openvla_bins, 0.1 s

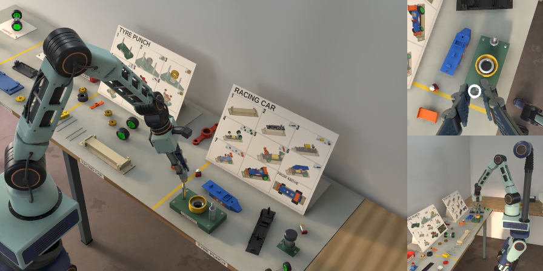R -66 111 1744, 32 73 61, -12 67 -74, 21. Base. Camera 1414, 2 -74 -67

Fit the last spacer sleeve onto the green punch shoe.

128 131 130 128 128 128 24 128 128 128
